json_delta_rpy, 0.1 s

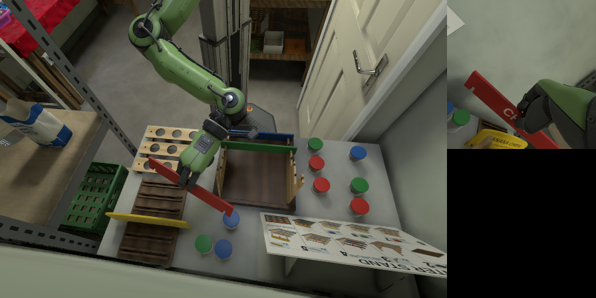R 365 -670 233, -13 -51 -85, 25 -84 47, 1, tips 15 38 124, 23 54 125, 5 54 125, -10 38 58. Base. Camera 592 -750 741, -38 35 -85, 74 67 -6

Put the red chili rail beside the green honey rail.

{"arm": {"position": {"x": 3.5, "y": 3.7, "z": 6.3}, "rotation": {"roll": 0.1, "pitch": 0.1, "yaw": 0.1}, "grip": 0.00}}
